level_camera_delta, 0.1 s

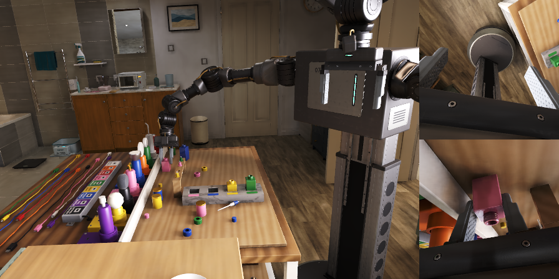R -232 524 1338, -4 88 -48, 100 1 -7, 36. L 324 147 715, 0 100 0, -72 0 69, 110. Base. Camera 580, -2 30 95, 100 5 0

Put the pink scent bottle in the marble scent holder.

R500495500500500500464 B500500500
